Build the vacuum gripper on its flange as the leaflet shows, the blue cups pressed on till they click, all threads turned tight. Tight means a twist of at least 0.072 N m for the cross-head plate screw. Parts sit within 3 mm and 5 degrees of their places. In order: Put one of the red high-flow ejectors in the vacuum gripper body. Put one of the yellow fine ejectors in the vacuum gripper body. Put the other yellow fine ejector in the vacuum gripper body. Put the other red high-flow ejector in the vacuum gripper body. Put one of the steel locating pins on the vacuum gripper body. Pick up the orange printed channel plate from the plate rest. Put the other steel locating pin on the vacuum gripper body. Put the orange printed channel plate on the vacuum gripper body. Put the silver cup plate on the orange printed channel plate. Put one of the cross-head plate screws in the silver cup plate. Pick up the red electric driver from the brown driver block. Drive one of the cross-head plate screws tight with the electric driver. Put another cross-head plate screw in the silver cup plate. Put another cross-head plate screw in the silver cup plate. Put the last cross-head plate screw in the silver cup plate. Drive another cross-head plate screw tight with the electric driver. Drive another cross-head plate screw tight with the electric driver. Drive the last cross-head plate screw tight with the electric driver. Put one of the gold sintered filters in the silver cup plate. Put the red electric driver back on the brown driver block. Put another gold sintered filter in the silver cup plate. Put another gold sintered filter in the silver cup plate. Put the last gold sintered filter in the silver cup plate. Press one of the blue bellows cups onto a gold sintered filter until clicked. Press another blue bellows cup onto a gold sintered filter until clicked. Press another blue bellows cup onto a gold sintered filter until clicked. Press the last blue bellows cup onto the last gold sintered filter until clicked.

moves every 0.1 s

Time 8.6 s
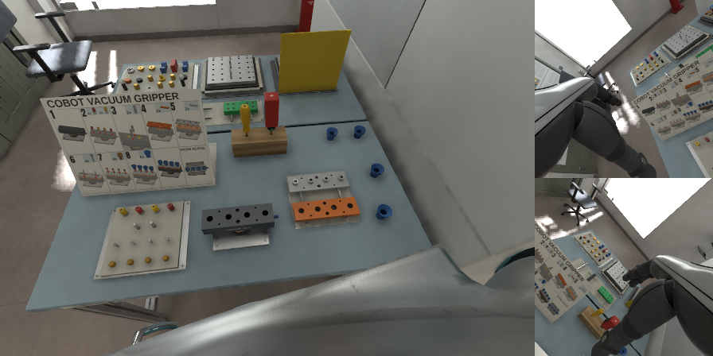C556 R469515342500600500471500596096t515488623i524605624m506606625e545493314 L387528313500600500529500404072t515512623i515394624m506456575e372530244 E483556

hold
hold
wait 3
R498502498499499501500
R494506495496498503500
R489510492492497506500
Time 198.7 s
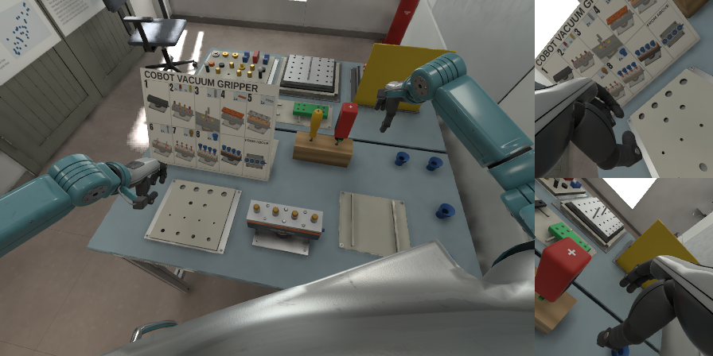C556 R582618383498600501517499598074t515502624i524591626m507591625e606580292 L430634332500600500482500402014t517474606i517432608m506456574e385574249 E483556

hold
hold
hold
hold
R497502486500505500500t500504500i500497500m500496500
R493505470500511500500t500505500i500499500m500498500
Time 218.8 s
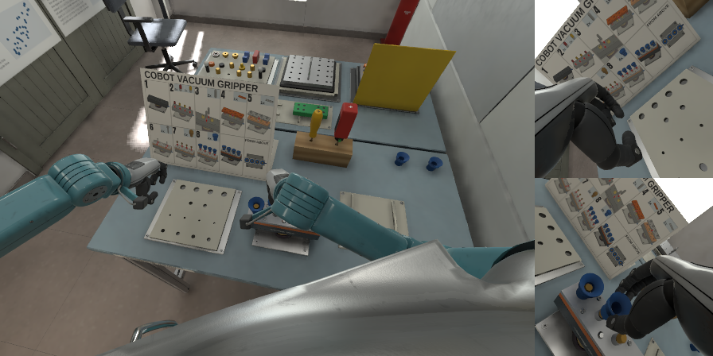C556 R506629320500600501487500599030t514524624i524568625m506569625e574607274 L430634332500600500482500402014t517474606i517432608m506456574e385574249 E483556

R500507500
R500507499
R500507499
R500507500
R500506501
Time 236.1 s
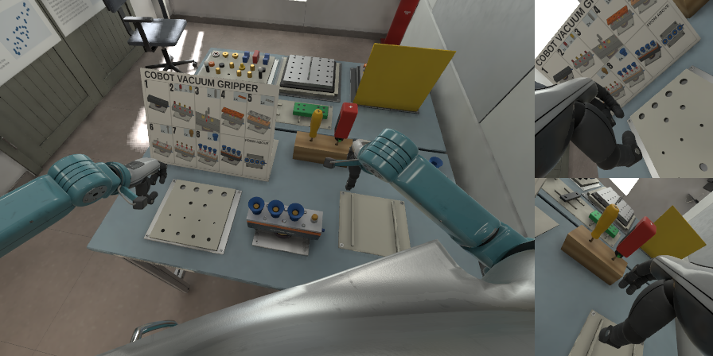C556 R556627342500600500531500595066t515506624i524587625m506587625e602595270 L430634332500600500482500402014t517474606i517432608m506456574e385574249 E483556

R547507521500508500500
R548508520500508500500
R548509519501508499500
R548509519501508499500
R548510519500509500500
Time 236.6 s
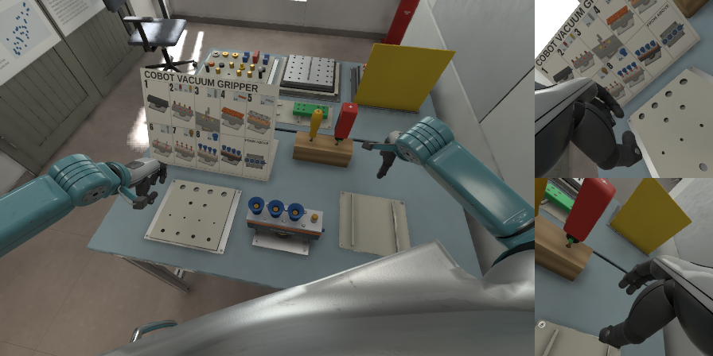C556 R582631352500600500545500589066t515506624i524587625m506587625e609589268 L430634332500600500482500402014t517474606i517432608m506456574e385574249 E483556

R549509519500509500500e508491503
R549509519501508499500e507491505
R548509518501508499500e505493507
R548509518500508500500
R548509519500508500500
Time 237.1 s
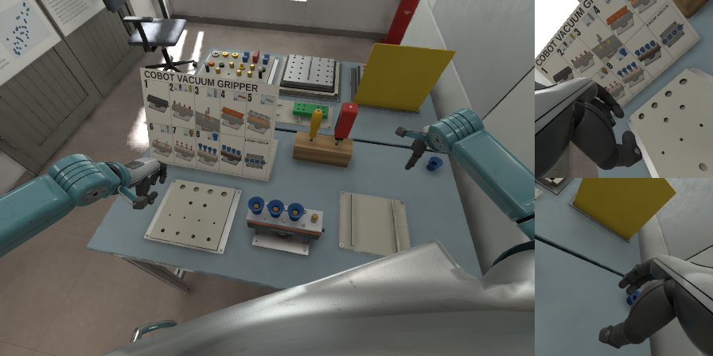C556 R608636362499600499558501581066t515506624i524587625m506587625e612585271 L430634332500600500482500402014t517474606i517432608m506456574e385574249 E483556

R548509519501508499500
R548510519501508499500
R547511519500508499500
R545515518500508499500
R540521516501507500500
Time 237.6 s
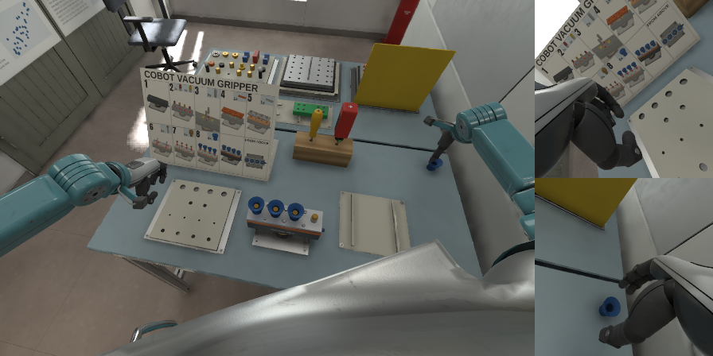C556 R634642373500600499570501572066t515506624i524587625m506587625e609583283 L430634332500600500482500402014t517474606i517432608m506456574e385574249 E483556

R526527510501504500500
R512527505500502499500
R503518502
hold
hold
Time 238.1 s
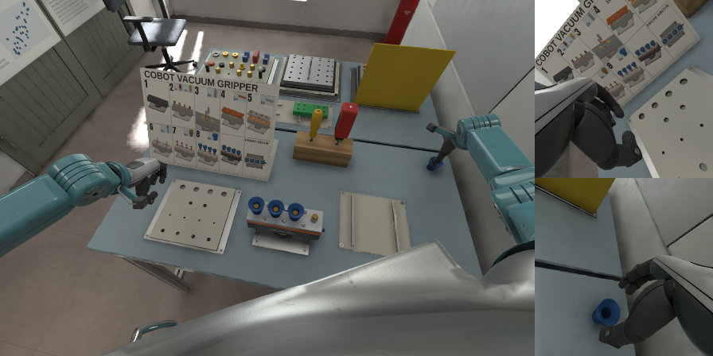C556 R641652375500600500573501569066t515506624i524587625m506588625e603583292 L430634332500600500482500402014t517474606i517432608m506456574e385574249 E483556

hold
R500506499t500506500i500495500m500495500
R500510499
R500512500t500505500i500495500m500495500
R500511500t500504500i500495500m500495500
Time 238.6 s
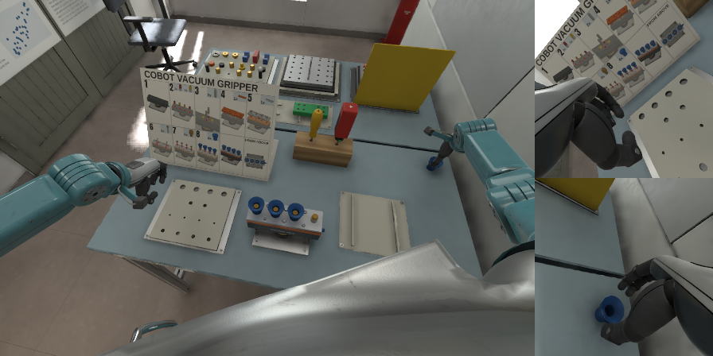C556 R641655375500600500573500569056t515511624i524582625m506583625e602583293 L430634332500600500482500402014t517474606i517432608m506456574e385574249 E483556

R500510500t500504500i500495500m500495500
R500508500t500504500i500495500m500495500
R500505500t500504500i500495500m500495500
Rt500504500i500495500m500495500
Rt500504500i500495500m500496500
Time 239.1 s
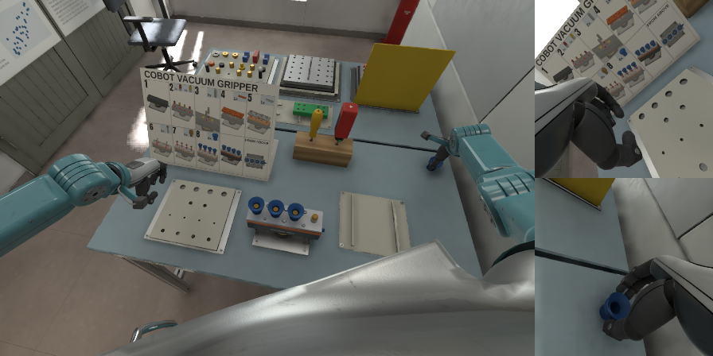C556 R641659375500600500573500569043t515517624i524574625m506575625e599583295 L430634332500600500482500402014t517474606i517432608m506456574e385574249 E483556

Rt500504500i500495500m500496500
Rt500504500i500495500m500496500
Rt500504500i500495500m500496500
Rt500499500i499500500m500496500
R500499500t500502500i499498500m501500500
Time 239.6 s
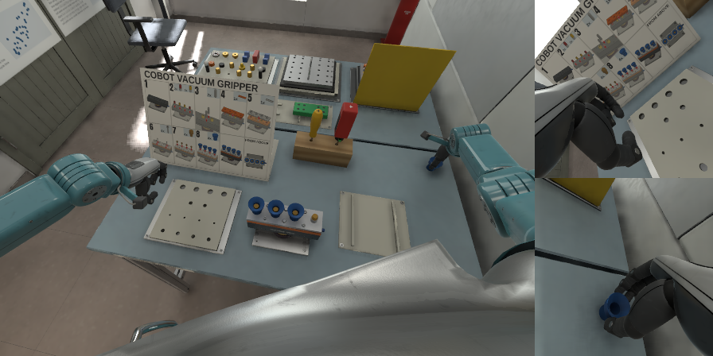C556 R641659375500600500573500569035t515519625i524570626m506569625e599583295 L430634332500600500482500402014t517474606i517432608m506456574e385574249 E483556

R500496500t501518496i499491498m500494498
R500491500t503534490i498483495m500487495
R500479500t505542483i497478492m499481492
R497468499
R486464495500499500500t505541483i497476492m499480492
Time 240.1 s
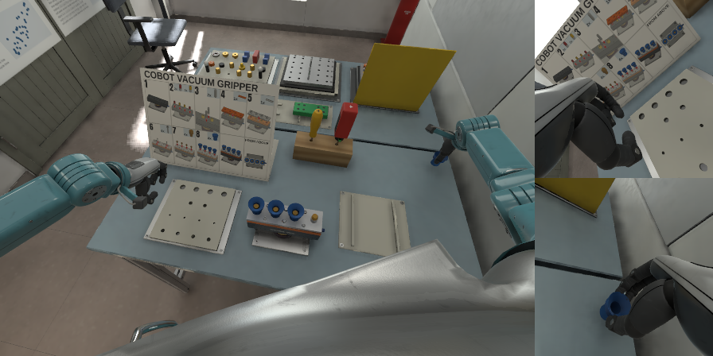C556 R641650375500600500573500569031t515523624i523569626m506568625e604583290 L430634332500600500482500402014t517474606i517432608m506456574e385574249 E483556

R472466489500498500500
R460475484500497500500e516501470
R453485481500497500500
R450491481500497501500
R449491481499497501500
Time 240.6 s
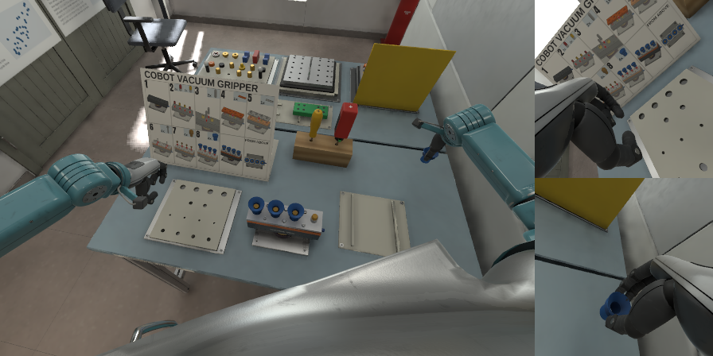C556 R620638367501600501569499572030t515523624i523569626m506568625e611585276 L430634332500600500482500402014t517474606i517432608m506456574e385574249 E483556

R450491481499497501500
R449492480499497501500
R450491480499497500500e494508493
R450491481500496500500e493508497
R449491482500496501500e490510499
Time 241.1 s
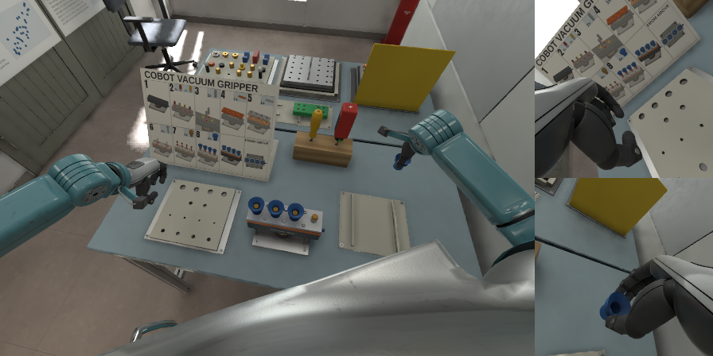C556 R594633357501600501565499576030t515523624i523569626m506568625e608590270 L430634332500600500482500402014t517474606i517432608m506456574e385574249 E483556

R449492481499497501500e486512502
R450491481499497500500e484512504
R450491481499497500500e481513506
R450491480500497501500e479513506
R452492478500497501500
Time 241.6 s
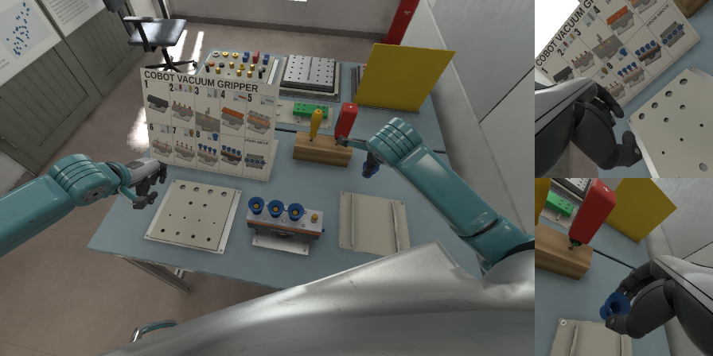C556 R567628346500600501561499579030t515523624i523569626m506568625e599597272 L430634332500600500482500402014t517474606i517432608m506456574e385574249 E483556

R454493473499497500500
R456495469499497500500
R459498466500497500500
R461500463500497500500e471517485
R462500462499497500500e455524467
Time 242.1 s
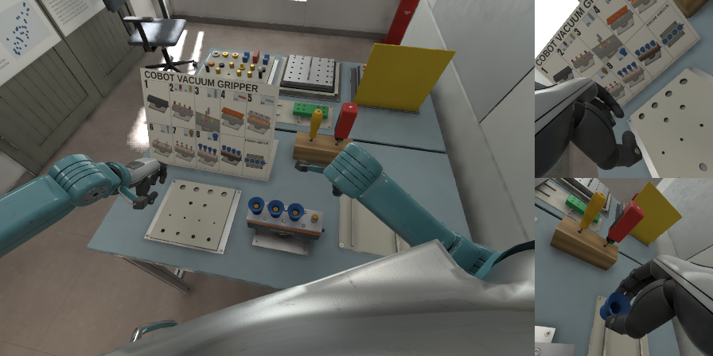C556 R544626329501600501556499583030t515523624i523569626m506568625e586605269 L430634332500600500482500402014t517474606i517432608m506456574e385574249 E483556

R464501464e449523458
R471504471499498500500e461514462
R480506479e476506472
R490505489e488503484
hold
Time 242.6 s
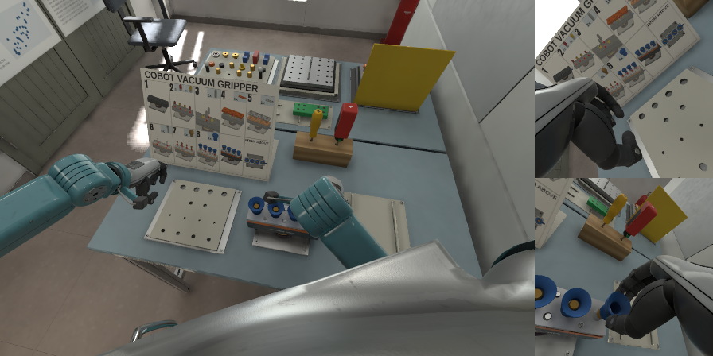C556 R531628315500600500554500584030t515523624i523569626m506568625e568611253 L430634332500600500482500402014t517474606i517432608m506456574e385574249 E483556

hold
hold
hold
R500502501
R500504502
R500506502
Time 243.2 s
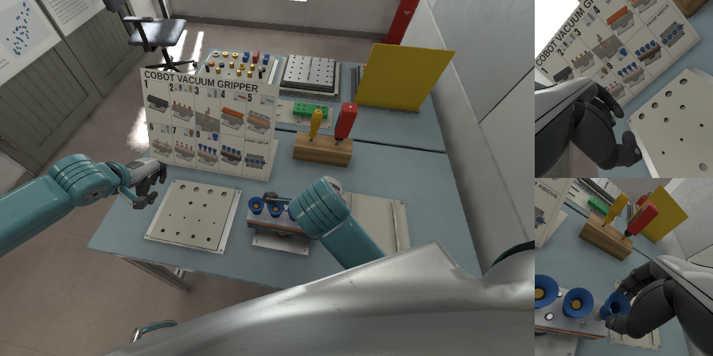C556 R530629316500600500554500584030t515523624i523569626m506568625e568611253 L430634332500600500482500402014t517474606i517432608m506456574e385574249 E483556

R500507501
R500507500
R500507500
R500507500
R500506500
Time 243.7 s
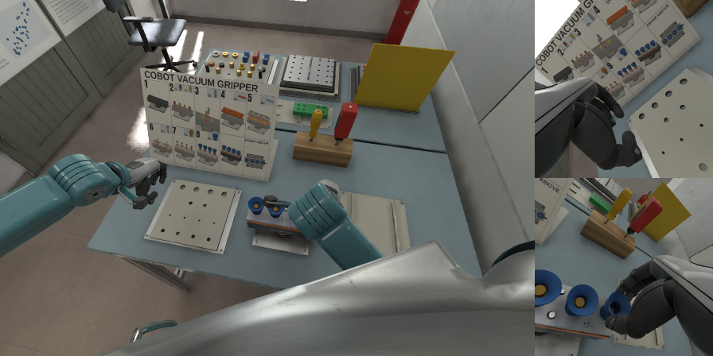C556 R530633316500600500554500584030t515523624i523569626m506568625e569611251 L430634332500600500482500402014t517474606i517432608m506456574e385574249 E483556

R500504500
hold
hold
hold
R500503500
R500507500
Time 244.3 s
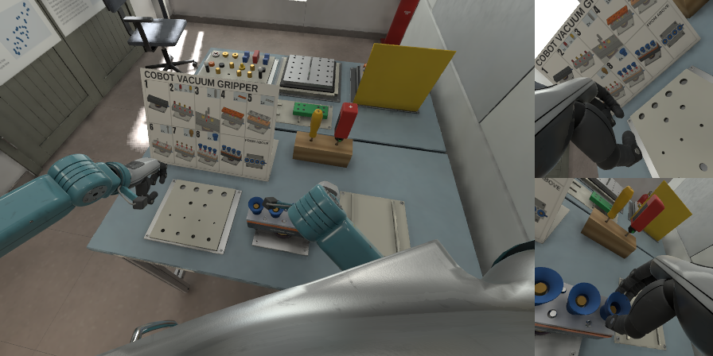C556 R530634316500600500554500584030t515523624i523569626m506568625e569611251 L430634332500600500482500402014t517474606i517432608m506456574e385574249 E483556

R500508500
R500507500
R500507500
R500508500
R500509500
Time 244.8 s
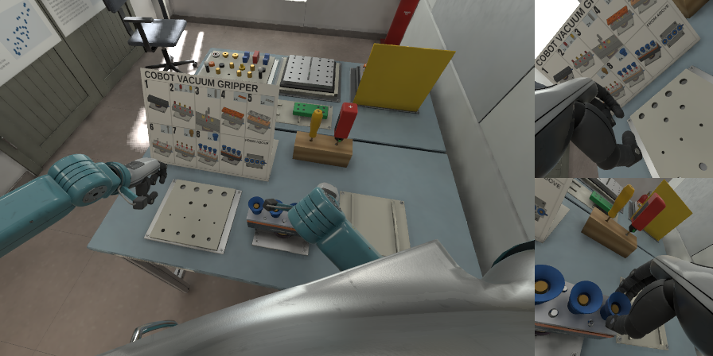C556 R530636316500600501554500584030t515523624i523568626m506567625e570611250 L430634332500600500482500402014t517474606i517432608m506456574e385574249 E483556

R500510500
hold
R500510500
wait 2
R500505500
R500500500
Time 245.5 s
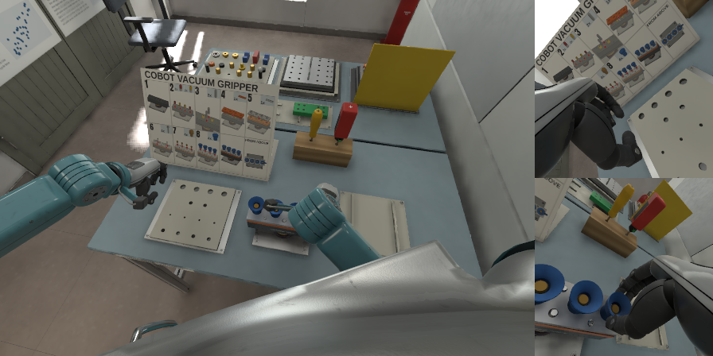C556 R531635316500600501554500584030t514522624i523568625m506567624e570611250 L430634332500600500482500402014t517474606i517432608m506456574e385574249 E483556

R500498500
R500497500
R500497500
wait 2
R499499500t502523494i499489497m500490497
R499500500t500501500i500499500m500499500
Rt500499500i500501500m500501500
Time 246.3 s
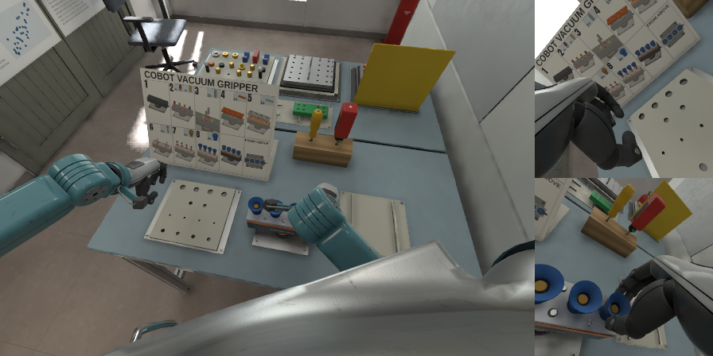C556 R531635316500600500554499584032t514521625i523568626m506568625e570611250 L430634332500600500482500402014t517474606i517432608m506456574e385574249 E483556

R500501500t500499500i500501500m500501500
Rt500499500i500502500m500502500
Rt500498500i500503500m500502500
Rt501493499i500508500m500509500
R500500500t501490499i500512500m500513500
R500497500t501488500i500515500m500516500
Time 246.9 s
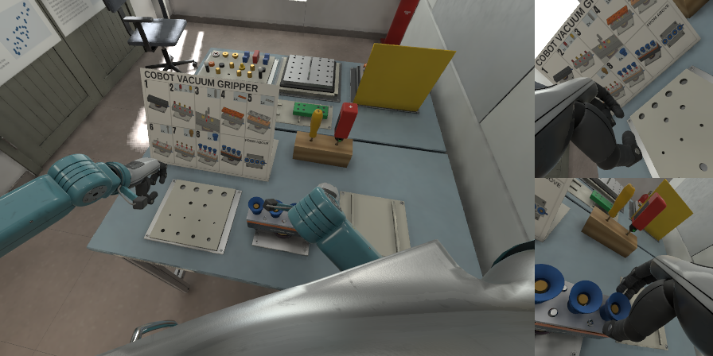C556 R531635316500600500554500584050t515513624i523578626m506578625e570611250 L430634332500600500482500402014t517474606i517432608m506456574e385574249 E483556

R500492500t500493500i500509500m500510500
R500481500e497501509
R502472502m500501500e496501515
R513475512
R526483523500500500500
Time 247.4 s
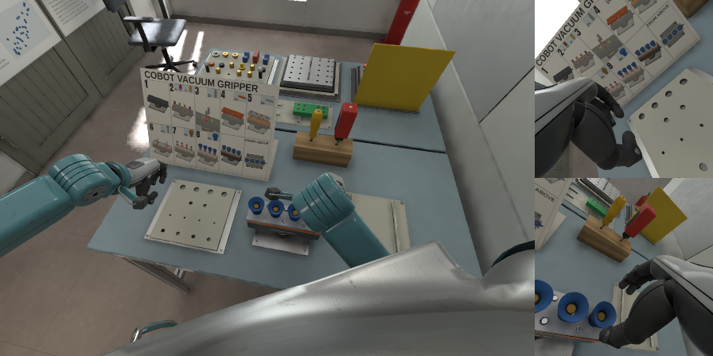C556 R533625318500600500554500584066t515506624i523587626m506588625e569611255 L430634332500600500482500402014t517474606i517432608m506456574e385574249 E483556

R536491530e508499508
R539497533e509498506
R539500533
R538499532
R534499528
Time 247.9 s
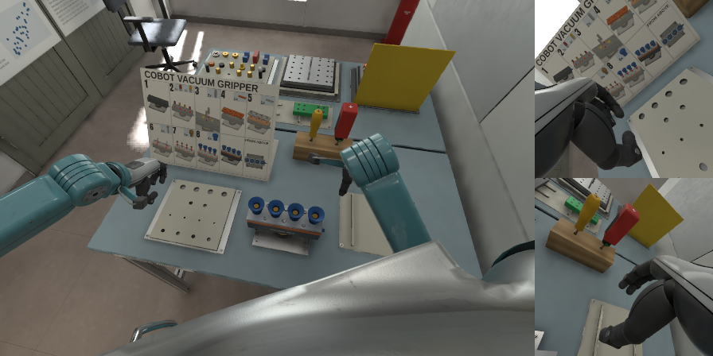C556 R552623335500600500554500584066t515506624i523587626m506588625e575610261 L430634332500600500482500402014t517474606i517432608m506456574e385574249 E483556

R526499522
R514500512
hold
R500500500
hold
